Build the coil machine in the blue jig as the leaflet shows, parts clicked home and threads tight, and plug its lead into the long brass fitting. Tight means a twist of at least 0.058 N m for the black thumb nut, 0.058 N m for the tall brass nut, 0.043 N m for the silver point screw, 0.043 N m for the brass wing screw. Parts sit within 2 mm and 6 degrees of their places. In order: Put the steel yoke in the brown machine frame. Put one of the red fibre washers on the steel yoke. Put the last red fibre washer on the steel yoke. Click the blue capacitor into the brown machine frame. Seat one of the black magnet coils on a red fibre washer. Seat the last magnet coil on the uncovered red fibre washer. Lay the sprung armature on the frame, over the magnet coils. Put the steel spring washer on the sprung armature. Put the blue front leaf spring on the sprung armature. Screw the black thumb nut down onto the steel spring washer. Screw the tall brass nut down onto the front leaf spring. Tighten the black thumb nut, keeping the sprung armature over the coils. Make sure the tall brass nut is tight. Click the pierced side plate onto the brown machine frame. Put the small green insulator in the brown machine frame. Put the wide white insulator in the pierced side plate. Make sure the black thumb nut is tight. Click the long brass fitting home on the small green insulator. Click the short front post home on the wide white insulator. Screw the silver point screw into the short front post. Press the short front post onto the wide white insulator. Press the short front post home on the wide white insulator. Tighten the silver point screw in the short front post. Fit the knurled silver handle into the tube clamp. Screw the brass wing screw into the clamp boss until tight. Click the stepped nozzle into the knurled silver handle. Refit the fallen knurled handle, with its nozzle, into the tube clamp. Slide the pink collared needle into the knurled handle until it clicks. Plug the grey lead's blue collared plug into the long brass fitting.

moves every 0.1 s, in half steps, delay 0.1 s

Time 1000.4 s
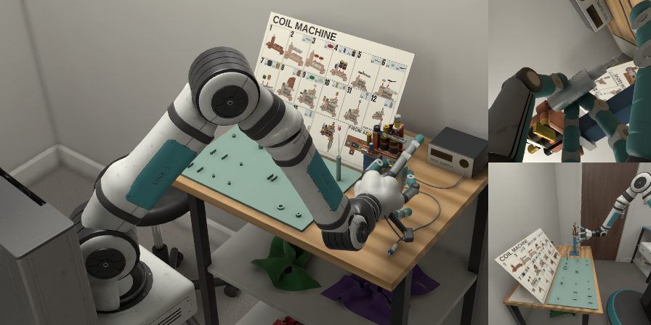C536 R567756581555511582417497556015t500483647i589471645m508512646r494513647l411471645e482661519

hold
Rr511474482
hold
hold
hold
R498490498
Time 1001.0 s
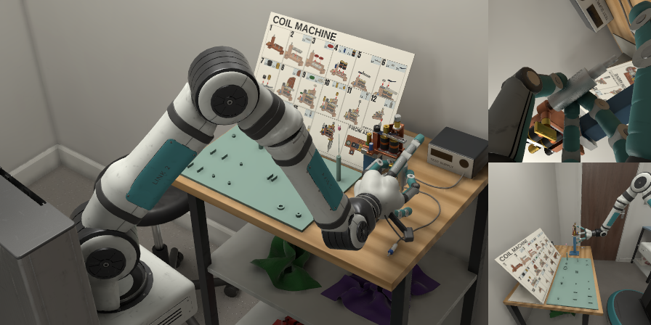C536 R567756581555512582417496556015t500483647i589471645m509512646r494512647l411471645e482661519

R498488498
hold
R498490498
Rr509474482
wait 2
R498488498
hold
Rm484479482r513476481
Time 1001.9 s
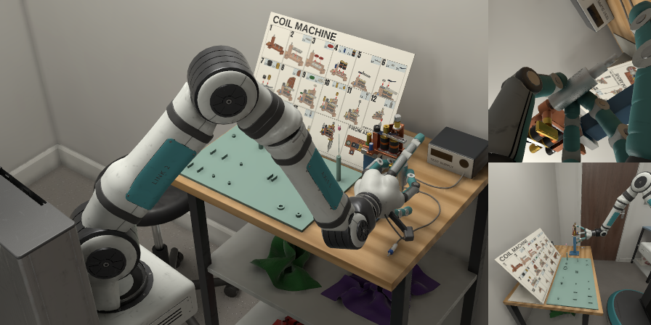C536 R567756581555512582417496556015t500482647i589471645m510512646r495512647l411471645e482660519

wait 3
R498494498
R498496498
R496498498
R496500498
hold
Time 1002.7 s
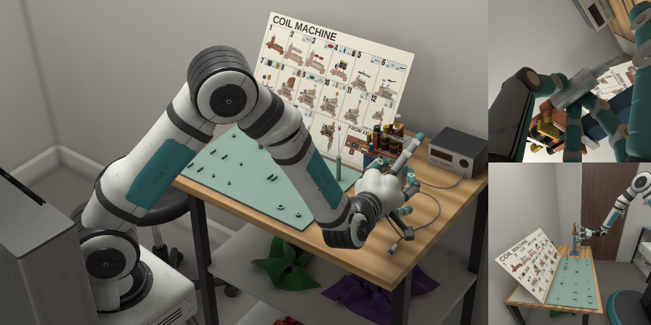C536 R567755581555511582417496556015t500483647i589471645m509512646r497513646l411471645e482661519

R498500498
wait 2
R498500498
R498502498
hold
Rt500530478m486477482
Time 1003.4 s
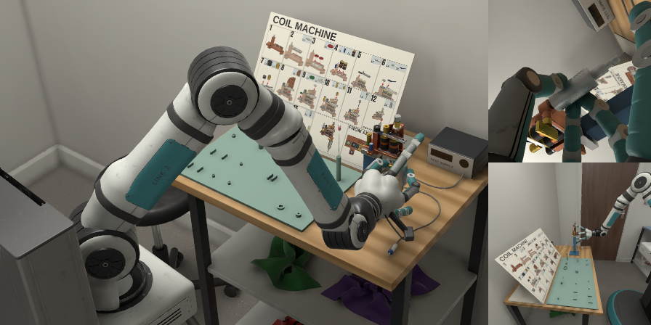C536 R567756581555511583417497556014t500483647i589471645m508513646r496513647l411471645e482661519

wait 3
R498502498
hold
hold
Rt500526483m490480486r511479484
R498500498t500522487m492483489r508482488
Rt500519489m494485491r507484490
Rt500517490m495486492r506485491
Rt499516491m496488493r506487492
Rt499515492m497488494r505488493
Rm497489495
Rt499514493
Rt499513493m498489495r505488493
hold
Rt499510495m498492496r504491495
Rt500504499m499497499r501497499
Rt500499500m500501500r500501500
hold
Rt500499499m501501499r500500499
Rr499500499
Rt500497500m503502500r498502500
Rt500494499i508498496m505505500r494506499l492497496
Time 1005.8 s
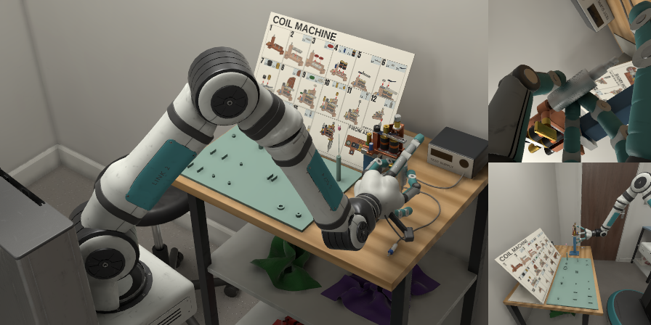C536 R567756581555511583417497556020t500480647i589471645m510515646r493515647l411471645e483661519

Rt500493499i513496492m506507500r491508499l487496492
Rt500496499i517495489m504505500r493505499l487496492
Rt500499500i515495490r496502500l487496491
Ri511497492r497501501l491497494
Ri507498494l493498495
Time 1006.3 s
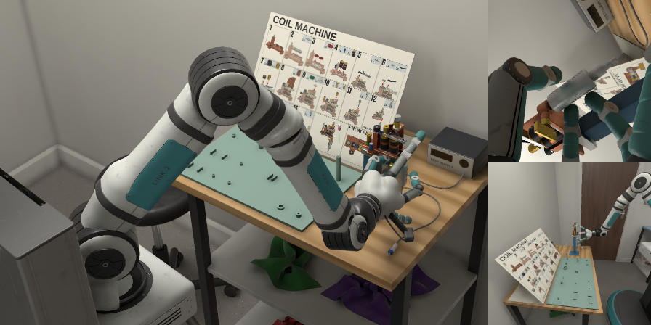C536 R567756581555511583417497556035t500474647i608465633m515521646r487521646l394466635e483661519

Ri504499496r496500501l495498496
Rr496500501l495498496
Rr496500502
Rr495500502
hold
R498500498r495500501
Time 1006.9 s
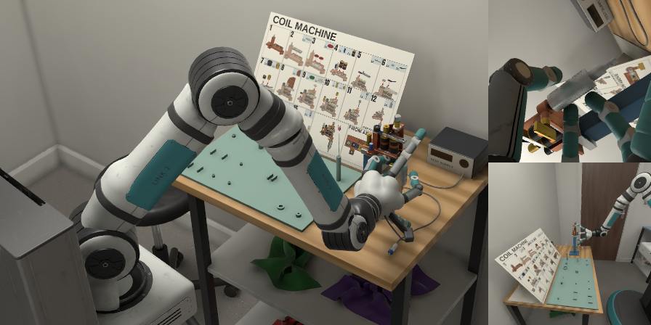C536 R567756581555511583417497556036t500474647i612464629m515521646r486521647l387463629e483661519

R498502498r495500501
R496502494
R493502490
R489502485r498500500
R487502483r502500499
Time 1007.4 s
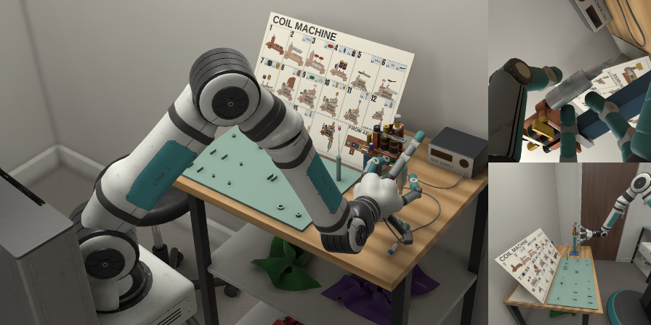C536 R566757579555511583417497556037t500474647i612464629m515521646r482521648l387463629e483661518

R485500479r503500499
R482498475
R480498471
R480498471
R480498471
